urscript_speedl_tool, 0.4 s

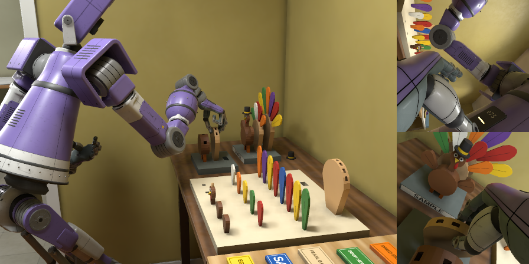R 57 432 1597, 4 100 1, 99 -4 16, 15, tips 16 31 124, 24 60 125, 7 61 125, -10 43 56. L -436 404 1404, -3 -70 -72, -100 -4 9, 96, tips 15 12 123, 21 -106 124, 4 -106 125, -13 -107 122. Base. Camera 583, -1 27 96, 100 3 0

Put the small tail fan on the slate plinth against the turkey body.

speedl(in_tool([-0.001, 0.000, -0.001, 0.01, 0.00, 0.00]), a=5) # right
rq_move(195) # right
set_thumb([-0.002, -0.019, 0.003]) # right
set_index([0.001, 0.016, 0.002]) # right
set_middle([0.000, 0.016, 0.002]) # right
set_ring([0.000, 0.000, 0.000]) # right
speedl(in_tool([0.000, 0.000, 0.000, 0.00, 0.00, 0.00]), a=5) # left
rq_move(0) # left
set_thumb([0.000, 0.000, 0.000]) # left
set_index([0.000, 0.000, 0.000]) # left
set_middle([0.000, 0.000, 0.000]) # left
set_ring([0.000, 0.000, 0.000]) # left
set_base([0.000, 0.000, 0.000])
